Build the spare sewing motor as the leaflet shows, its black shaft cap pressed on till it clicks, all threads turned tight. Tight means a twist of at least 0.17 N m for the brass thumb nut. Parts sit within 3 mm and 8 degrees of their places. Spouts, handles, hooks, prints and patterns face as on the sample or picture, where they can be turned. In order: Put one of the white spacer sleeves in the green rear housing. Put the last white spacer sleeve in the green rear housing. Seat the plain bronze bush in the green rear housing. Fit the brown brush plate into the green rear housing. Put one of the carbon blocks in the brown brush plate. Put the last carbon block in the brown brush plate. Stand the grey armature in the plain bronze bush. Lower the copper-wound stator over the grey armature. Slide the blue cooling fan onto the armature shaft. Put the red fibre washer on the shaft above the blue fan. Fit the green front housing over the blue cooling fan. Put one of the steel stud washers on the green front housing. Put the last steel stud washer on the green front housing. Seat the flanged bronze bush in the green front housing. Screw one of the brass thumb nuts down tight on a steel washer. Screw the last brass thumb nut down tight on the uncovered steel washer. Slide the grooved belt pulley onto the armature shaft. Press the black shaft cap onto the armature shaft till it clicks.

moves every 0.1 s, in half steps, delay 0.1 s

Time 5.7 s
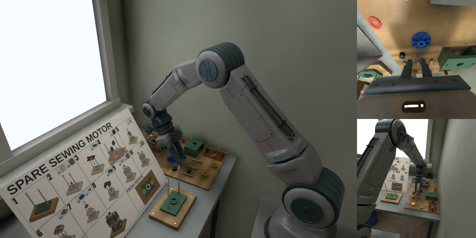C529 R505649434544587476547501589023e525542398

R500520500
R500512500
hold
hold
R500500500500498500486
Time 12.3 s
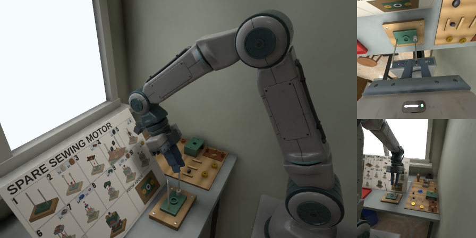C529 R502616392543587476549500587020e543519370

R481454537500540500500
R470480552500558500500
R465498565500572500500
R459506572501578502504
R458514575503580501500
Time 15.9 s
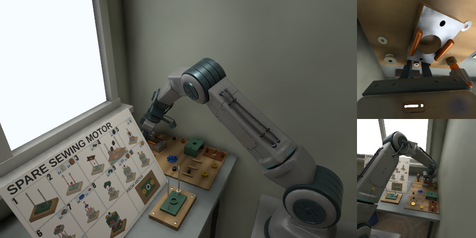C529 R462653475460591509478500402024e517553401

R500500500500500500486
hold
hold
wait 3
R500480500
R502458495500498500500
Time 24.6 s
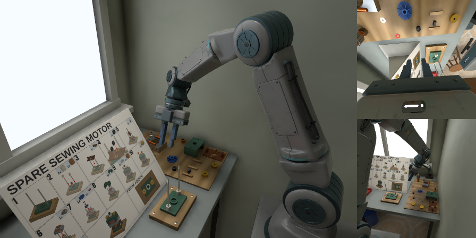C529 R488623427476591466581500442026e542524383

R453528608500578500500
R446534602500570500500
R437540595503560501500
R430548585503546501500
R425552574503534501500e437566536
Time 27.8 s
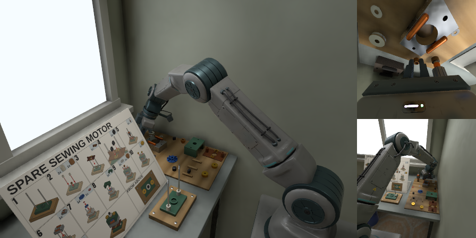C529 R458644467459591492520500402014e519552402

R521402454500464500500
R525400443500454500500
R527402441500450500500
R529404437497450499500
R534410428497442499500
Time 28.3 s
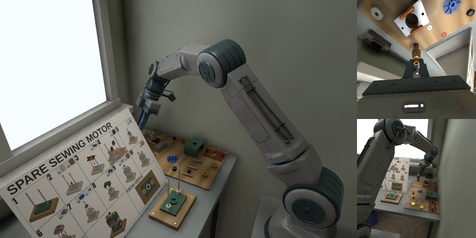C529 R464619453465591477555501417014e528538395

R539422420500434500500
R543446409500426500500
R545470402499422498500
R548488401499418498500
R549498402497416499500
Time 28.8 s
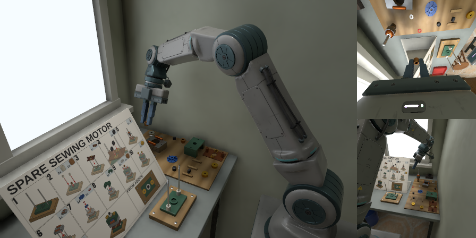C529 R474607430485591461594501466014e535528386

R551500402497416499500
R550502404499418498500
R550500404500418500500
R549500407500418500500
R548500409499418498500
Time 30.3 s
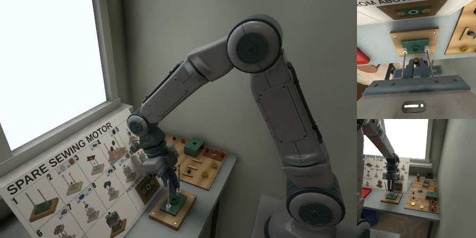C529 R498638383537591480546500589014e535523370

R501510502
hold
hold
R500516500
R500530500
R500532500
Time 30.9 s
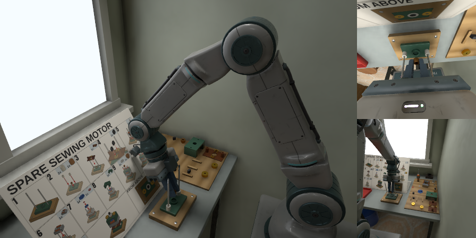C529 R498641383537591481546500589014e533525371

R500522500
R500512500
R501506502
hold
R500500500
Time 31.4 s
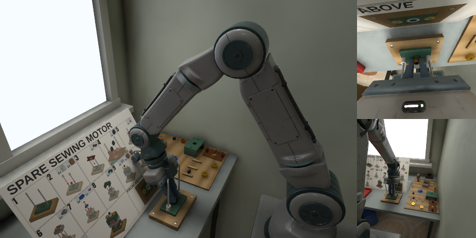C529 R498645383537591480546500589014e531526372

R499500498
hold
R501502497
R502502499
hold
R501502502
hold
R500504500
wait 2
R500508500
R500512500
R500514500
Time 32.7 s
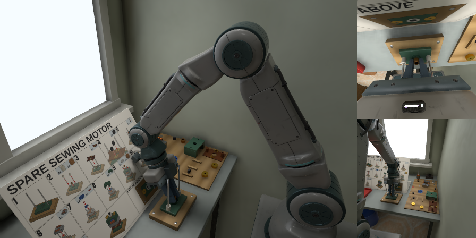C529 R498645383537591480546500589014e531526372

hold
hold
R500506500
R500502500500500500510
R500500500500500500508
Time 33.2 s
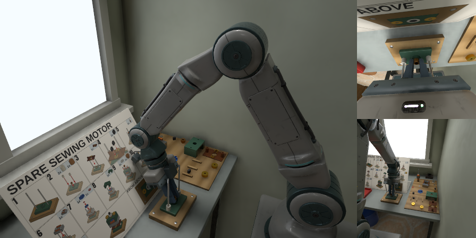C529 R498645384537591480546500589024e531526372

hold
hold
hold
R502494499
R504486498
R506482498
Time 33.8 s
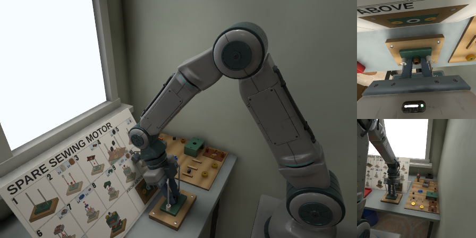C529 R498645383537591480546500589022e532526372

R504484498
R502490499
hold
hold
R500500500500500500478
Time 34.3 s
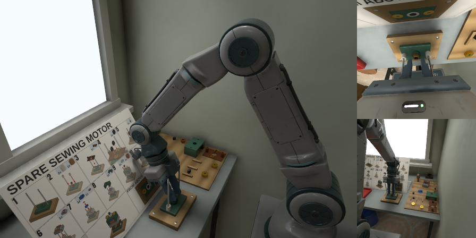C529 R499642383537591480546500589022e533524371

hold
hold
hold
hold
R500506500
R500512500
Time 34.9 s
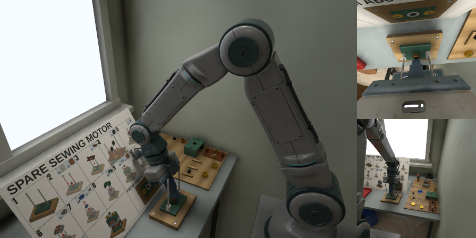C529 R499642383537591480546500589000e533524371

R502518499
R502520499
R502526499
R502528499
R502526499
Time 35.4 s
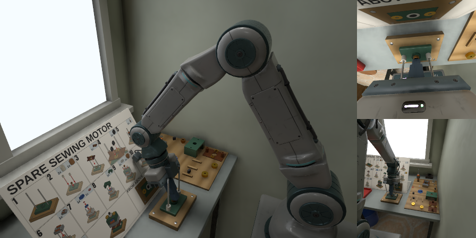C529 R499644383537591480546500589000e532525371

hold
hold
R502502499
R502476499
R502436499
R502400499
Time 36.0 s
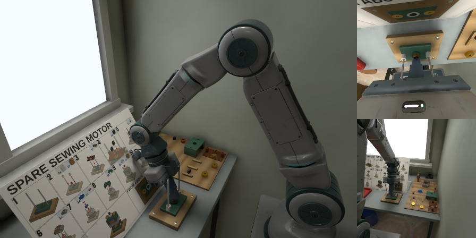C529 R499639383537591480546500589000e536523370

R501386502
R502388504500498500500
R512406519499488498500
R525434537499476498540
R539482566499460498540
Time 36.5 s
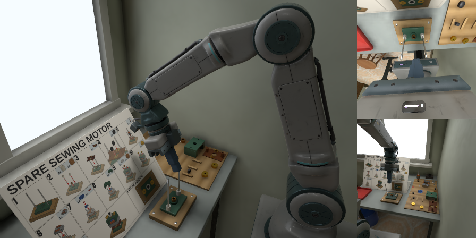C529 R502614387539591483539500592000e549516365

R553522586499446498540
R559544596498438496540
R560546598500438496540
R558544599501438497517
R556544600502438499500
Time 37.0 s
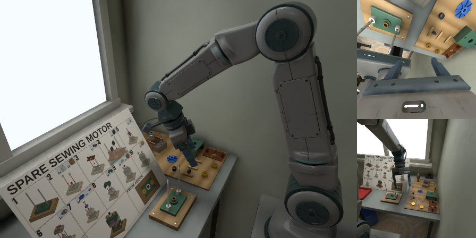C529 R516622410544590504488501599087e550517369

R556546600502436499500
R556546598501436497500
R556544598501436497500
R554544599502438499500
R553544597502438499500
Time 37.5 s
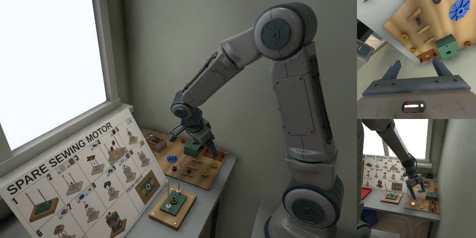C529 R530634435536589527438501578087e552517375

R550542590502442499500
R541536574502450499500
R531526556503462501500
R515514530503480501500
R505504511
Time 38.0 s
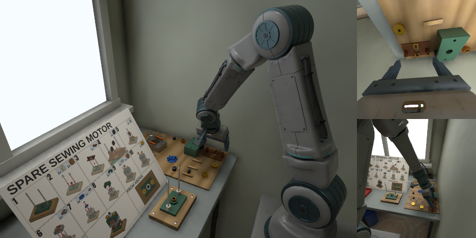C529 R540642451523589539413501549087e553519382

hold
R500500500500500500500
hold
hold
R500512500
R500524500500498500500
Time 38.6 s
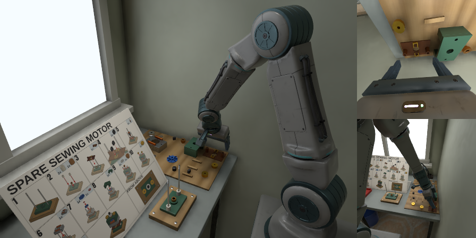C529 R540642452523589540413500549087e553519382

R498530501
R497526499
R500522500
R502520499
hold
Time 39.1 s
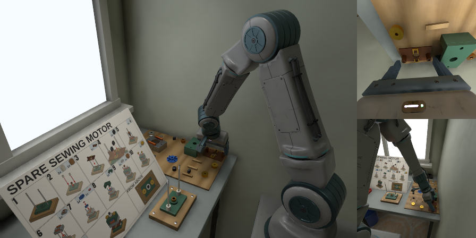C529 R540649452523589540413501549087e548522386

R499504498
R500502500
hold
hold
R500500500500500500460
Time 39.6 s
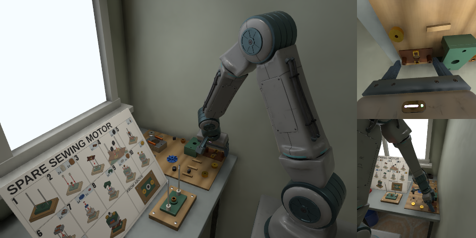C529 R540649451523589540413501548087e548522386

R500500500500500500460
R500500500500500500490
R500500500500500500490
R500500500500500500490
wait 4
R500482500
R500462496500502500500
R504446470500514500500
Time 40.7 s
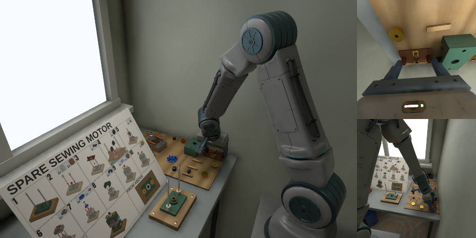C529 R540647451523589540413501548080e550521384

R509446441500526500500
R509450415500540500500
R505456402500548500500
R489454400500554500500
R473450403499556498500
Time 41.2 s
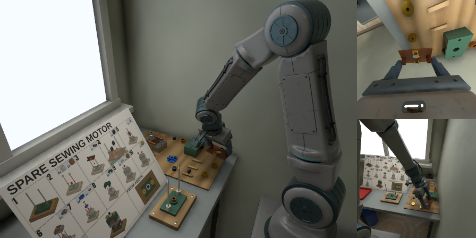C529 R541634434533589532431500572080e559514370

R461444410497556499500
R454440415498554501500
R453438416500554500500
R450440415499556498500
R444446417497556499500
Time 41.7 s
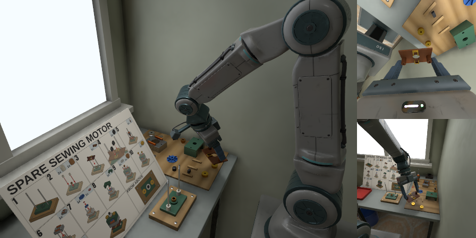C529 R531619411544589513472500596080e561513363

R435452419498556501500
R424464424500558500500
R414478428500558500500
R409490435500554500500
R412498442498550501500
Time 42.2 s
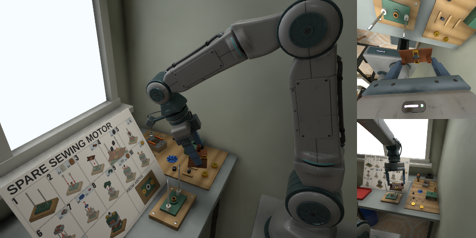C529 R512610392545589490522500598080e553515364

R428502455498540501500
R448502470500528500500
R474500485500516500500
R489500496
hold
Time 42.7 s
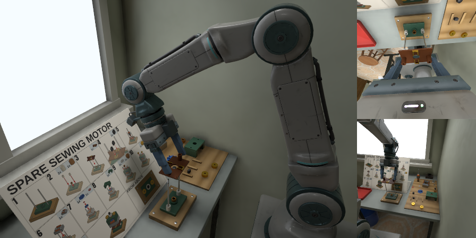C529 R498610383541588478546500589080e547517366

hold
R500510500
R502520499
R502520499
R500516500
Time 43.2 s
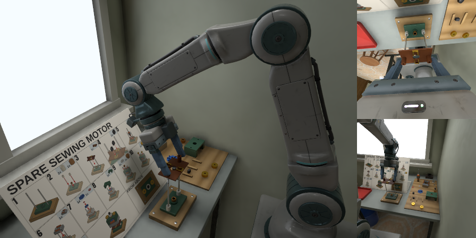C529 R498612383541589478546501589080e546517366

R500512500
R500512500
hold
hold
hold
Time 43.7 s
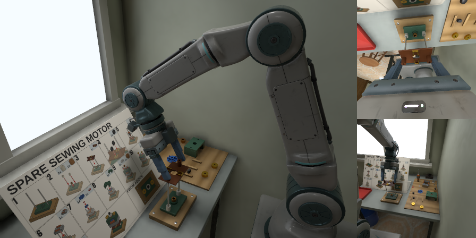C529 R498615383541588478546501589080e545518367

R500522500
R500546500
R500570500
R500584500
R500586500
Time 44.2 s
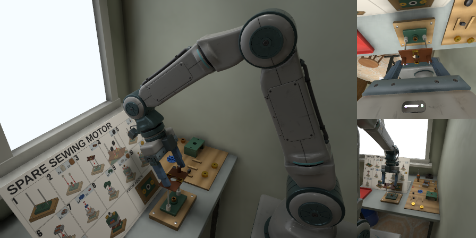C529 R499625383541588478546501589080e539521369

R498578501
R500554500
R500532500
R500514500
hold
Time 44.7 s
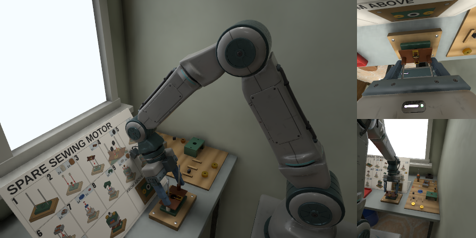C529 R499640383541588478546501589080e532525372

hold
R501502502
R500502500501500502510
R500502500501500502507
R500502500500500500500
hold
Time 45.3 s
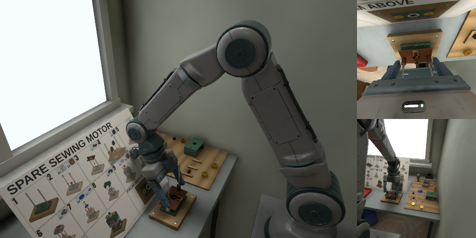C529 R498640383540589478546501589087e532525372

hold
hold
R502476499
R502450499
R500418500
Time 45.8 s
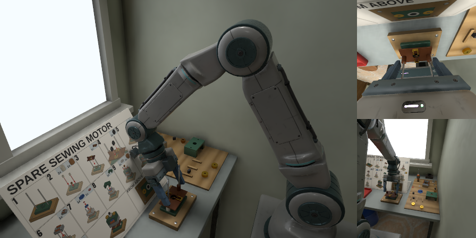C529 R499636383541589478546501589087e535524371

R501400502
R505388502500496500500
R519396505501488502500
R550434515502468504500
R578480529503444507460
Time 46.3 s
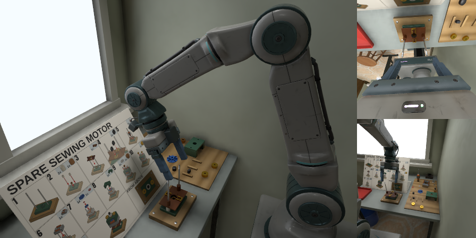C529 R503612385541590483537501593087e550516365

R578528549502428510460
R558558564500420511460
R538578577498418512467
R523584584498418512500
R510582587497420512500
